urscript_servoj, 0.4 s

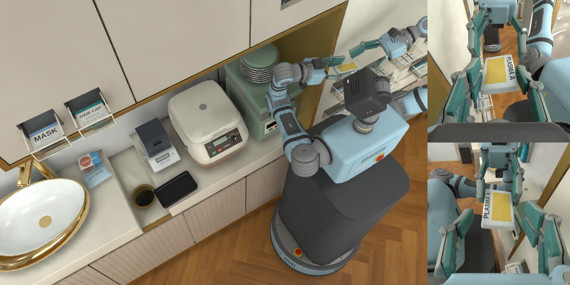R joints 37 139 129 24 58 -68, 203 -117 1333, 23 87 -43, 97 -24 4, 77. L joints 76 -16 124 95 -109 18, 219 -55 1326, -23 -94 -26, -97 24 -4, 54. Torso joints 329. Camera -365 711 2390, 46 -19 -87, -49 -87 -7
servoj([0.6457, 2.4259, 2.2582, 0.4124, 1.0041, -1.1900]) # right
rq_move(90) # right
servoj([1.3205, -0.2846, 2.1604, 1.6509, -1.8996, 0.3202]) # left
rq_move(140) # left
set_torso([0.329])

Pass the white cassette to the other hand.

servoj([0.6107, 2.4890, 2.2936, 0.5003, 0.9731, -1.2865]) # right
servoj([1.3207, -0.2792, 2.1622, 1.6547, -1.8953, 0.3213]) # left
rq_move(160) # left
